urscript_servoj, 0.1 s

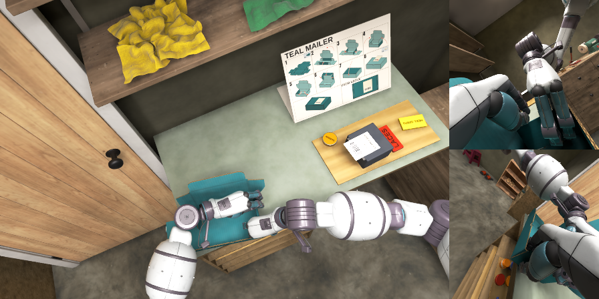R joints 69 27 -64 116 48 -69 -11, 578 115 32, 24 -4 -97, 15 99 0, 4, tips 22 52 151, 29 76 153, 6 77 153. L joints 55 47 -39 98 125 -57 -73, 646 106 89, 4 -64 -77, -5 77 -64, 0, tips 21 -50 152, 30 -65 155, 6 -63 154. Torso joints 485. Base. Camera 335 148 1200, 44 0 -90, -29 -95 -15
servoj([1.1994, 0.4672, -1.1189, 2.0255, 0.8425, -1.2110, -0.1910]) # right
rq_move(247) # right
set_thumb([0.022, 0.052, 0.151]) # right
set_index([0.029, 0.076, 0.153]) # right
set_middle([0.006, 0.077, 0.153]) # right
servoj([0.9526, 0.8226, -0.6778, 1.7176, 2.1828, -1.0035, -1.2774]) # left
rq_move(255) # left
set_thumb([0.021, -0.050, 0.152]) # left
set_index([0.030, -0.065, 0.155]) # left
set_middle([0.006, -0.063, 0.154]) # left
set_torso([0.485])
set_base([0.000, 0.000, 0.0000])

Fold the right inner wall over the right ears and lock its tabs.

servoj([1.1998, 0.4668, -1.1192, 2.0219, 0.8430, -1.2105, -0.1932]) # right
rq_move(255) # right
set_thumb([0.023, 0.073, 0.142]) # right
set_index([0.029, 0.064, 0.149]) # right
set_middle([0.006, 0.069, 0.150]) # right
servoj([0.9385, 0.8092, -0.6840, 1.6849, 2.1846, -1.0156, -1.3176]) # left
set_thumb([0.022, -0.056, 0.150]) # left
set_index([0.030, -0.059, 0.152]) # left
set_middle([0.006, -0.062, 0.153]) # left
set_base([0.000, 0.000, -0.0001])
